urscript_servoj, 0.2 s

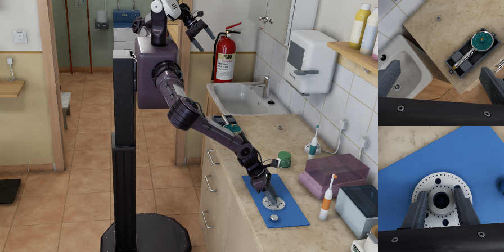R joints 44 91 -78 103 -23 -27 -64, 474 -526 31, 55 -27 -79, -44 -90 0, 37. L joints 66 104 1 143 -83 37 -80, 337 270 448, 64 -22 -73, -64 -68 -36, 110. Torso joints 806. Base. Camera -139 -1762 997, 17 88 -45, 98 -17 5
servoj([0.7681, 1.5819, -1.3637, 1.7998, -0.4001, -0.4791, -1.1110]) # right
rq_move(170) # right
servoj([1.1517, 1.8222, 0.0259, 2.5039, -1.4538, 0.6429, -1.3950]) # left
rq_move(0) # left
set_torso([0.806])
set_base([0.000, 0.000, 0.0000])

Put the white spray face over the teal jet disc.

servoj([0.7694, 1.5806, -1.3621, 1.7977, -0.4056, -0.4771, -1.1095]) # right
rq_move(193) # right
